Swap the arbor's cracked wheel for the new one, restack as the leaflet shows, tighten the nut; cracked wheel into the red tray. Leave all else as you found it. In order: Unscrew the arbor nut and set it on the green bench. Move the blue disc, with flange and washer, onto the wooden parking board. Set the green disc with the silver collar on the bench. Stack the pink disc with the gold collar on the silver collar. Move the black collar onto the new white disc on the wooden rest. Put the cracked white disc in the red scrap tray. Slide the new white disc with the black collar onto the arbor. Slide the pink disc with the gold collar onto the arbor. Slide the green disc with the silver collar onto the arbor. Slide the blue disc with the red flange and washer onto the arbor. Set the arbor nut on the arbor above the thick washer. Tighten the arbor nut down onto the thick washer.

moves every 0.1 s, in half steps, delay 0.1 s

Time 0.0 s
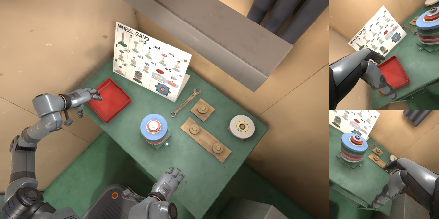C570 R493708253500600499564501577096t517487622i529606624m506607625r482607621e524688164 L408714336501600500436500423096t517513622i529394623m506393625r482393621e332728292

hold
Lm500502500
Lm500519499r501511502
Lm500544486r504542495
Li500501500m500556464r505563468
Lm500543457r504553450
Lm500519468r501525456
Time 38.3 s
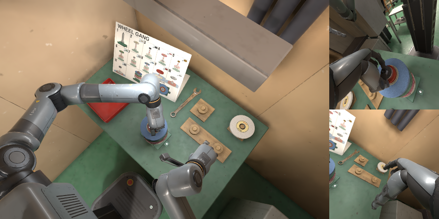C570 R524689275500600500572500569071t517487622i529605624m506544575r487540566e526678178 L481719313500600500467500594005t517470607i525439608m506456570r487460562e392666326

L496502505500392500500m500500497r500500497
L496504505500392500500m500500497
L495504503501394498500
L493504502501394498500t501494498i499508496m500500497r500499498e451546449
L494504501501394498500
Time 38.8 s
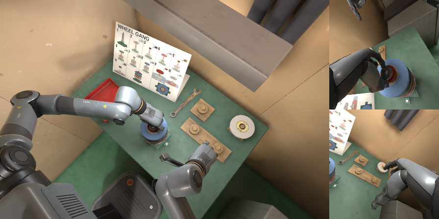C570 R524689275500600500572500569071t517487622i529605624m506544575r487540566e526678178 L481718314499600500403499524005t517469606i525439609m506456566r487460559e370669320

L494504501501394498500t502494498m500499498
L493504499501392498500r500499499
L494504498502392501500
L492504497502392501500r500499499
L494504495502392501500
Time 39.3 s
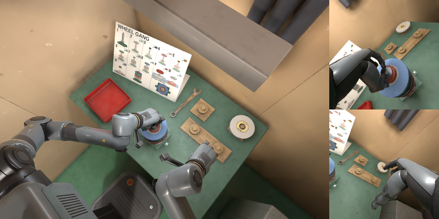C570 R524689275500600500572500569071t517487622i529605624m506544575r487540566e526678178 L480718314500600499427500432005t517469607i525439609m506455564r487458557e371689302

L494504495502394501500
L495502493502400501500t501496499i500506497r500499500
L495502493502434501500t500499499i500502499r500499500
L495502496500478503500t500501500i500499500r500501500
L496502499499536502500t500502500i500499500r500501500e466488524
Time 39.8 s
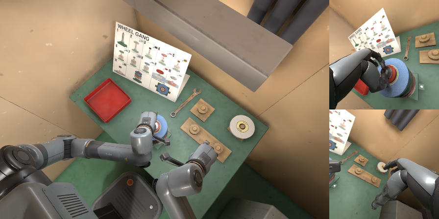C570 R524689275500600500572500569071t517487622i529605624m506544575r487540566e526678178 L479719314501600500497500400006t518469606i525438609m506455564r486457557e392700287

L497502500499582502500t500502500i500498500
L499502502499604502500t500503501i500498500
L502502501499608502500t500504500i500497500e411446562
L503502500499608502500t500503500i500497500
L506500499498608499500
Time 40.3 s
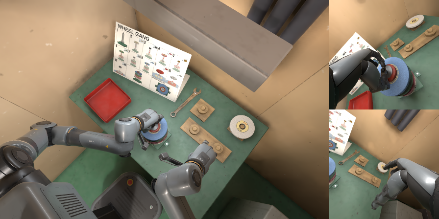C570 R523689275500600500572500569071t517487622i529605624m506544575r487540566e526678178 L479719314499600500427499432012t518474607i526434609m506455564r487458557e375693298

L504498501498608499500m500501503r500501503
L503498502497608500500t500500501m500500506r500501505
L503498502497608500500m500500506r500501507
L504498501497606500500m500500506r500501506
L504496501497606500500m500500505r500500505e551456548
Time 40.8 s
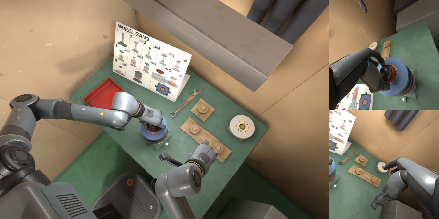C570 R523689275500600500572500569071t517487622i529605624m506544575r487540566e526678178 L480719314499600501403499524014t517475607i526433609m506456569r487460562e368671317

L504496498497608500500m500500504r500500503
L504496495496610499500m500500503
L504496495497608500500t500497500i500503500r500500501
L504496495497608500500t500495500i500505500
L501496496499602502500
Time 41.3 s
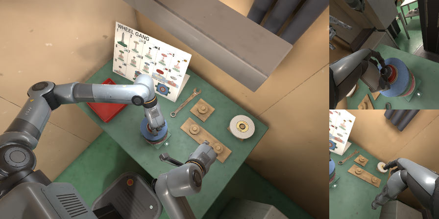C570 R524689275500600500572500569071t517487622i529605624m506544575r487540566e526678178 L481719313500600501467499594012t517473608i526434609m506456575r487460566e387665327

L501496496499564502500i500505500
L501498498499524502500
Lt500503500i500501500
Lt500499499i500503498m500500499r500500499
Lt501495497i500506496m500500497r500500497
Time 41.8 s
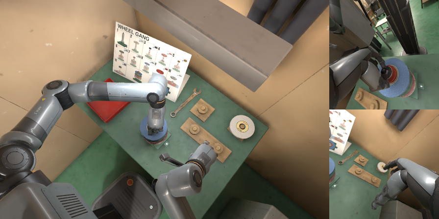C570 R524689275500600500572500569071t517487622i529605624m506544575r487540566e526678178 L481718313500600500505500600008t517471608i525438609m506456575r487460567e399664327

Lt501495498
Lt500498499i499505498m500500497r500500497
Lt500497499m500500497r500500497
Lt500496499i499506498m500500497r500500497
Lt501495498i500507497m500500497r500500497
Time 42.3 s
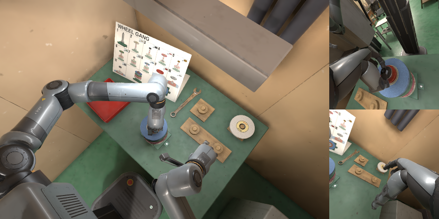C570 R524689275500600500572500569071t517487622i529605624m506544575r487540566e526678178 L481719313500600500505500600006t517470607i525439609m506456570r487460562e399664327

Lm500500497r500500497
Lt501494498i500508496m500500497
L500500503500478500500t501493498i499509496m500500497r500499497
L502502504500436500500m500500497
L501502506501406498500
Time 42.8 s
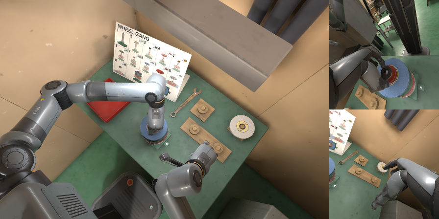C570 R524689275500600500572500569071t517487622i529605624m506544575r487540566e526678178 L481718313500600500492500600005t518469607i525439609m506456566r487459558e398664327

L498502506501396498500t500494498i499508496m500499498r500499499
L498504506500394500500
L496504505500394500500t501495498r500499499
L496504505501394498500i499507497
L495504503501396498500
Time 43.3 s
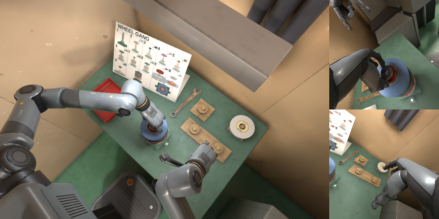C570 R524689275500600500572500569071t517487622i529605624m506544575r487540566e526678178 L481718314499600500414499551006t517469607i525439609m506455563r486458556e375665324

L493504502501396498500e460554448
L494506501501396498500
L494504501501394498500
L493504499501394498500
L494504498501416498500t501498499i500504498
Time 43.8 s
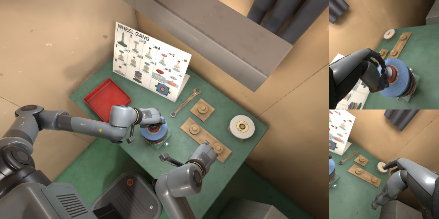C570 R524689275500600500572500569071t517487622i529605624m506544575r487540566e526678178 L480718314500600500409500458006t517469607i525439609m506455563r486458556e368680310

L496504499500454500500t499500500i500501500
L497504500499508502500t500501500i500499500
L499504502500566503500t500502500i500498500
L502502501499604502500t500503501i500497500
L502500501497614500500t500503500i500498500
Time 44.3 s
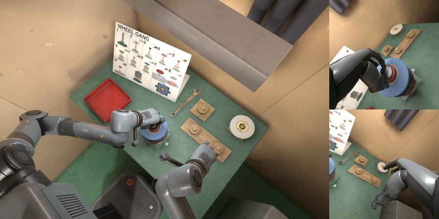C570 R524689275500600500572500569071t517487622i529605624m506544575r487540566e526678178 L480719314499600500408499460009t517471607i525437609m506455563r486458556e369684307

L503498500498614499500t500503500i500495499m500501504r500501504
L503496500498612499500m500502507r500501505
L504496498497610500500m500501508r500501505e554452548
L506496499497612500500t501501501i500499500m500500506r500501506
L505496497496616499500i500501501m500500505r500501505
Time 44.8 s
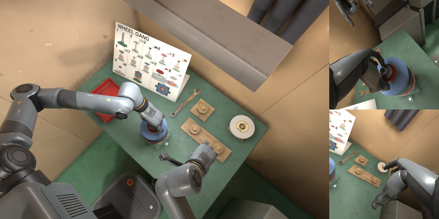C570 R524689275500600500572500569071t517487622i529605624m506544575r487540566e526678178 L481719314499600502419498559014t517475607i526431609m506457571r487459561e373664324

L504496495496616502500m500500503r500501504
L503494492496594502500i500501500m500500502r500500502
L502496494497550500500
L500498497r500500501
hold
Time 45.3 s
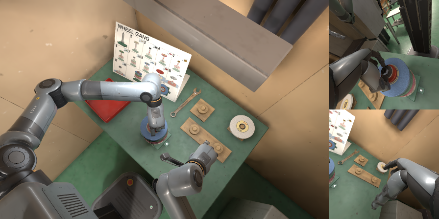C570 R524689275500600500572500569071t517487622i529605624m506544575r487540566e526678178 L482719313500600500482500598014t518475608i526432609m506456575r487460566e393663328

hold
hold
L503500500500502500500t500498500i500502500
L501500498t500495500i500505500
hold
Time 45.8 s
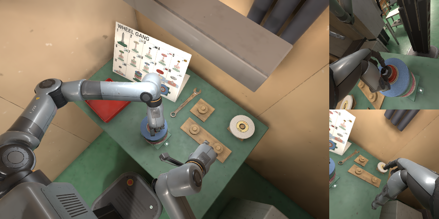C570 R524689275500600500572500569071t517487622i529605624m506544575r487540566e526678178 L482718313500600500483500598013t518474608i526433609m506456575r487460567e394663328

Li500505500
Lt500498500
L499500502500494500500
L499500502500464500500t500501499i500502499
L499502502502432501500t500498498i499505497m500500498r500500498
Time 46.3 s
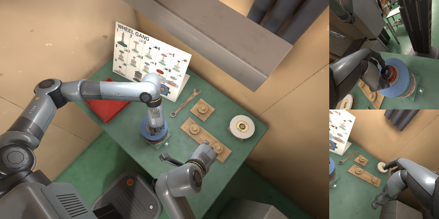C570 R524689275500600500572500569071t517487622i529605624m506544575r487540566e526678178 L481718313500600500478500597007t517470608i525438609m506456575r487460567e393663328

L498502503500416500500t501494497i500508496m500500497r500500497
L496500505501412498500t501493497i499508496
L496500505501412498500t501492497i499510496m500500497r500500497
L496502505501412498500m500500497r500500497
L495502503501412498500m500500497
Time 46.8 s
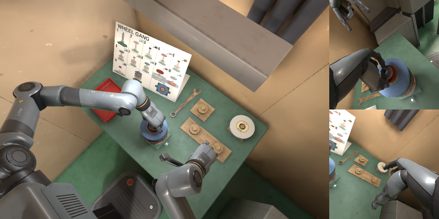C570 R524689275500600500572500569071t517487622i529605624m506544575r487540566e526678178 L481718314499600500415499553006t517470607i525439609m506456571r487460563e376663325

L493502502501414498500m500500497r500500497e458538462
L494504501501414498500m500500497
L494504501501412498500t502493498m500500497r500500497
L494504501501412498500m500500497r500499498
L496504499502412501500t501494498r500499498
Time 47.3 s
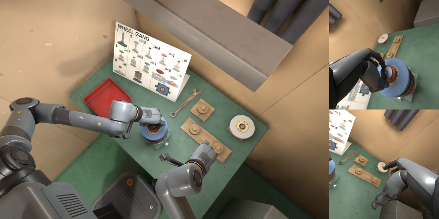C570 R524689275500600500572500569071t517487622i529605624m506544575r487540566e526678178 L480718314500600500403500475005t517469607i525439609m506456566r487460559e366674315

L494504498502412501500i499509496m500499498
L494502498502412501500t501495499r500499499
L495502496502412501500i499508496
L495502496502418501500t501496499r500499499
L495500496502448501500r500499499
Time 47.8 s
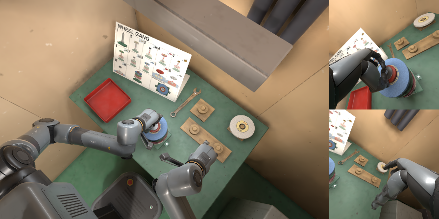C570 R524689275500600500572500569071t517487622i529605624m506544575r487540566e526678178 L479718314501600499451500413006t518469607i525439609m506455564r487458557e377691301

L497496498502480501500t500496499i499507497
L497488498
L497480498t500497499
L498474499i500506497e509494512
L501472498t501497499
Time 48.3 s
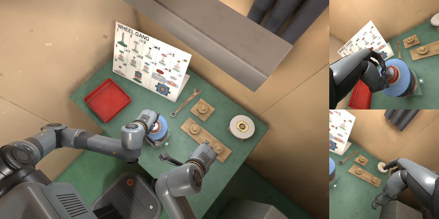C570 R523689275500600500572500569071t517487622i529605624m506544575r487540566e526678178 L479715314500600500466500406006t517470608i525440609m506455564r486457556e384695297

L501482498t501497499i500504497r500500501
Lm500500501
Lt501497499r500501502
Lt501496499m500500502
Lt501495499i500505497m500500501
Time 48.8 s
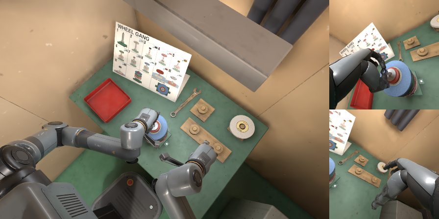C570 R524689275500600500572500569071t517487622i529605624m506544575r487540566e526678178 L479712314500600500466500406007t517471607i525440609m506455565r487458558e385694298

Li500506497m500500499r500499499
L493500515500510500500t501494499
L480500538499530502500
L466506560499548502500r500500499
L456518575500560500500t501495499
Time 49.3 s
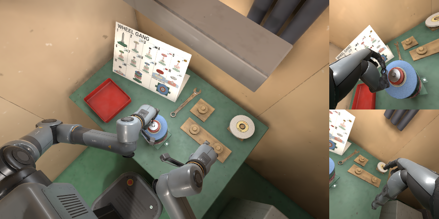C570 R524689275500600500572500569071t517487622i529605624m506544575r487540566e526678178 L476713319499600500452499412006t517470608i525440609m506455564r486457557e380692301

L452532580498564499500
L456546575498562499500
L464556566500554497500t501496498
L472562552501542498500
L479564540500530500500i500505497
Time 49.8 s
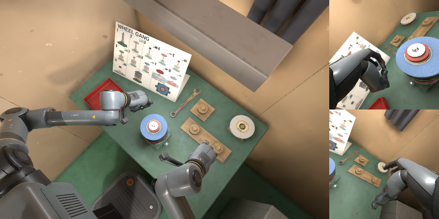C570 R524689275500600500572500569071t517487622i529605624m506544575r487540566e526678178 L466724338500600500414500449006t517470608i525440609m506455564r486457556e357677307

L482568529498522499500t501496499r500500501
L486568524500518497500
L488570519500514500500t501495499
L492570514500510500500
L494570511500508500500r500500499
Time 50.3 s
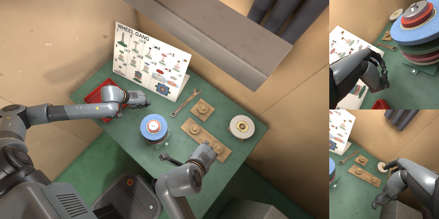C570 R524689275500600500572500569071t517487622i529605624m506544575r487540566e526678178 L462743345499600500406499466006t517471608i525440609m506455564r486457557e356674309

L495570506500506500500t501496499
L496570505501504498500
L498568503
L499562502500502500500
L500546500t500498499i500503499
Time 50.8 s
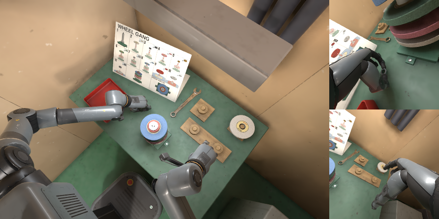C570 R524689275500600500572500569071t517487622i529605624m506544575r487540566e526678178 L461762347500600500404500471006t517471608i525440609m506455564r486457556e361680307

Lt499500500i500501500
Lt500501500i500499500
L500496500t500502500i500498500
L500486500t500503500i500497499
L500466500t500503500i500497499
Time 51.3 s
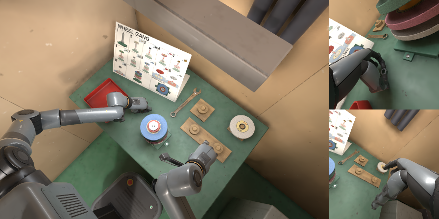C570 R524689275500600500572500569071t517487622i529605624m506544575r487540566e526678178 L461765347500600500404500471009t517472608i525439609m506455564r486457556e364681306

L500454500t501505500i501493500m500501504r500501504
L498452499t501503500m500501507r500501505
L498464499m500501507r500501505
L500482500m500500506r500501505
Lm500500504r500501505
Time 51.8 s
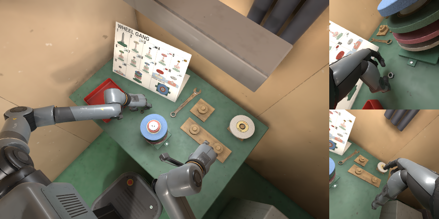C570 R524689275500600500572500569071t517487622i529605624m506544575r487540566e526678178 L461755347500600500404500471017t518477608i526431609m506457571r487459561e360677308

Lm500500503r500501504
hold
Lt500500501i500498502r500500501
Lt499505508i500491510
Lt499518515i502478516
Lt499529513i502471512
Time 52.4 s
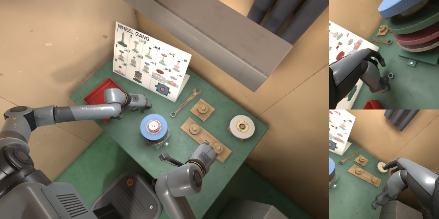C570 R524689275500600500572500569071t517487622i529605624m506544575r487540566e526678178 L461755347500600500404500471019t517478610i526428613m506457574r487460566e360677308

Lt500528506i502477505
Lt501518500
Li501494499
Lt500504499
hold
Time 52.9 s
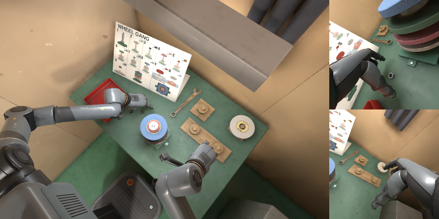C570 R524689275500600500572500569071t517487622i529605624m506544575r487540566e526678178 L461755347500600500404500471068t517511622i529397624m506457574r487459566e360677308

hold
Lt500501500
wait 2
R484516513503500502500 L500474500
R465536528505500507500 L500446497500498500500
R451550540507502508500 L502426494498496499500
R443556547508502509500t500503501i499492502 L507414488496494499500t500497501i500503501
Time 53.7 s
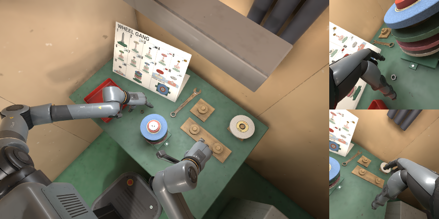C570 R519694279497600502572501569071t517487622i529605624m506544575r487540566e525680180 L461747346500600500405500470070t517513622i529396624m506457574r487459566e358675309

R442560548510500510500t500508502i499487502 L513410480491490498500t500492502i499508501
R442560548510500510500t500512502i499486501 L518414471488486496500t500489502i499511501e488478509
R442560548510502510500t500510501i500496500 L523426462484480495500t500490501i499510500
R442560548510502510500t500504500i500497500 L527440455482476494500t500495500i500502499
R445562544510500510500t500503500i500499500e470520519 L530454452482474494500t500497499i500502499
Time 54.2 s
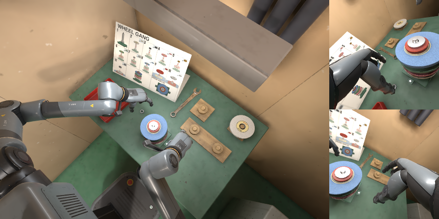C570 R503710293488599510573502568052t517499624i528592625m506544575r487540566e516688187 L466725339504599490410500457052t517501624i528409625m506457574r487459566e355670311

R452562538508500509500t500499500i500501500e473516515 L529468454482476494500t500497500
R469558526t500508500i500493500m500500499r500501499e478514508 L522498466488486496500t500496500i500505500
R486550512503500502500t500501500i500499500m500499500r500501500e486510499 L512528481496494499500t500498500i500501500
R496532505t500503500i500496500 L505528494
R499514502t499499500i500503500m500500501r500500501 L501514498498500499500
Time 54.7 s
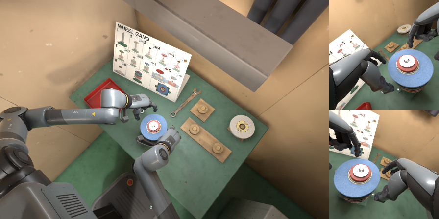C570 R494725300483598515573502568046t517503624i527588625m506544574r487541566e510692191 L471723330510598480417497445047t517497624i527411625m506457574r487459566e357676307

R500504500 L500504500
hold
hold
hold
R496502505 L505502497
R491502508 L509504492
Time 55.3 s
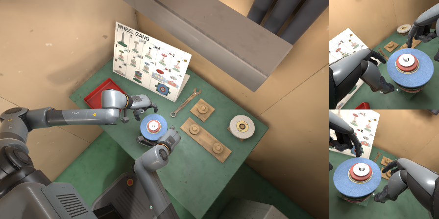C570 R494726301483597515573502568048t516502624i527590625m506544575r487541567e509693190 L471724330511597480417498445047t517497624i527411625m506457574r487459566e357677307

R486500512 L511504489
R486500514 L512502484
R485500519 L516500480
R483498522t500498500i500502500 L519498476t500497500i499504500
R484494518t504503500i500497500m500500499 L515494481t503494500i500502500
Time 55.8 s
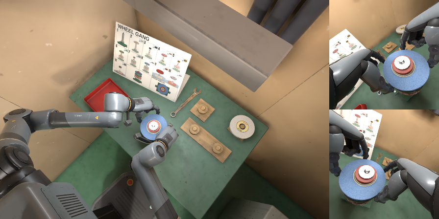C570 R491726304483598515573502568050t514501624i528591625m506544575r487541567e507693194 L474725327510597480417498445049t514498623i528410625m506457574r487459566e360679306

R487490510t509509501i499492500m500500497r500500497 L510490485t506492501
R488486506t512515502i499488500 L507488485t507494502i499506501
R489484504t513515502m500500497r500500497 L507486485t508490502i499510501m500500497r500500498
R488486506m500500497r500500497 Lt508487501i499513500r500500497
Rt513514502i498489501m500500497r500500497 Lt508487501m500500497
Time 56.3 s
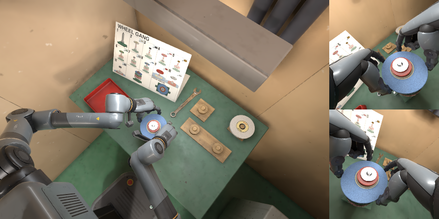C570 R490725305484598514573502568054t510498622i528592625m506544572r487541564e507693196 L475724326510598481417497445049t509499623i528410625m506457574r487459566e361680307

Lm500500497r500500497
Rt506514502m500500497r500500497 Lm500500497r500500497
R488486506 L505490484
R488464506 L505468484m500500497r500500497
R489438504t508514502m500500497r500501498e508490519 L507442485
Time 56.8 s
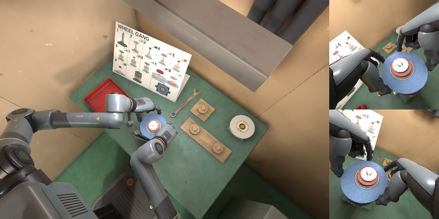C570 R490725305484598514573502568054t509498622i528592625m506544568r487541560e507693196 L475723326510598481417497444048t508498622i527411625m506457569r487459561e361679307

R495418503e513486526 L511420483
R503412502e516484525 L519414482498500499500m500500497r500499498
R527424501502494501500t508514502m500501498r500501499 L542428479498496499500
R552446498502490501500 L564448477498494499500
R571474494500488503500 L581476472498492499500m500499499r500499499
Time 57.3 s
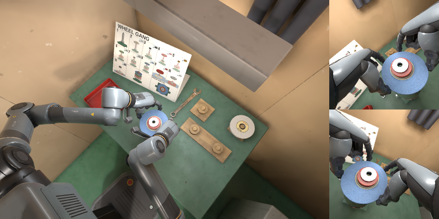C570 R493707305484598514573502569054t509498622i528591625m506544565r487542558e511690200 L478706325510598481418498443048t508499622i527411625m506456565r487459558e365677312

R580496492502488504500 L589498468498492499500
R580508492503488502500 L590510467498490499500
R577510492502488501500 L587512467500490497500
R576510491502488501500 L586512468498490496500
R577512492503488502500 L588514470498490496500
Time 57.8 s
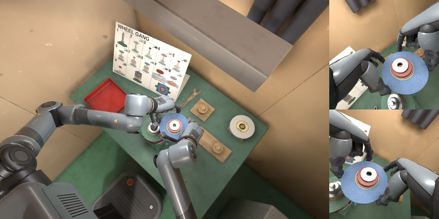C570 R516707301482598512566503575054t508498622i528591625m506545564r486542557e519686191 L499706319511598482424497435049t508499622i527412625m506456564r486458557e387682314

R577512492503488502500e527476475 L588514470500490497500
R577512492503486500500 L588512470500490497500
R577512492503486500500 L588512470500490497500
R576512491502488501500 L588512470500490497500e583492482
R577512492502488501500 L589512471500490497500
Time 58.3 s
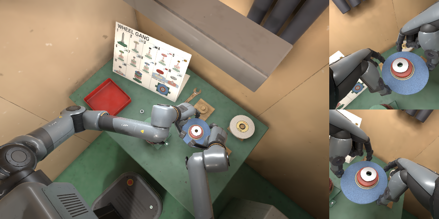C570 R540712297481598510557503582054t509498622i528592625m506545564r486542557e525680184 L521711314513598483431496428049t508499622i527412625m506456564r486458557e409684310

R576512494502488501500 L588510472498490496500
R575512493502488501500 L589512471498490496500
R575510493502488501500 L586510471500490497500
R566510494502488501500 L579508473501490496500e575462480
R552508495503490500500 L567506476501492496500e561458487
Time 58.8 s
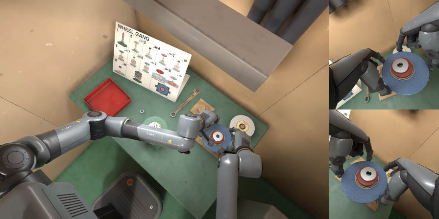C570 R563717294479598507549504587054t509498623i528592625m506545564r486542557e530673184 L543716308514598483438495422049t508499622i527413625m506456564r486458557e430680303

R527502501 L542500485500494497500
R503498505502496501500 L520494490
hold
hold
Rt506512501r500501499 L506494492
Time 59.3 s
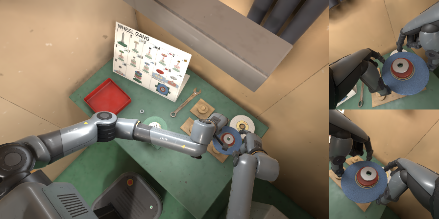C570 R572719292479598507545504589054t510499623i528592625m506545564r486542557e532671187 L552718306515598484441496419049t508500622i527413625m506456564r486458557e439674301

hold
R489500504 L507498491
R488520503 L506516489
R486544499503498502500 L503540487
R484560498 L504558485501500498500
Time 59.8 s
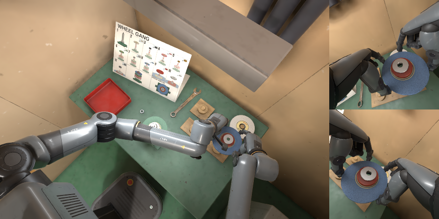C570 R572721292479598507545504589054t509499622i528592625m506545563r486543556e531671187 L552720306515598484441496419049t508500622i527413625m506456564r486458557e439675300

R487568497 L505564484
R487574500 L506570487
R487580500503498502500 L504574488
R486582502 L505576491
R486580504502500501500 L506574492e520502468
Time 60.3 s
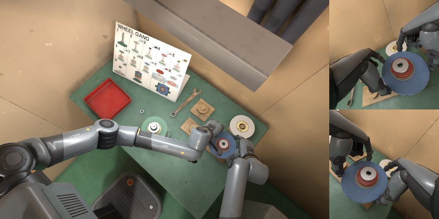C570 R572740290478597508545503589053t510499622i528592625m506545563r486543556e527677189 L551739304514598485441496419049t508500622i527413625m506456564r486458557e439679294

R488560506 L506558492t509485502i499511500e521498473
R488538506 L508534493e516496480
R488526506 L506522492e514496486
R489520504t504509501i500491500 L503516492i499510500e510496490
R500510500t501503500i500497500 L496506499t509488502i500505500m500500502r500500502
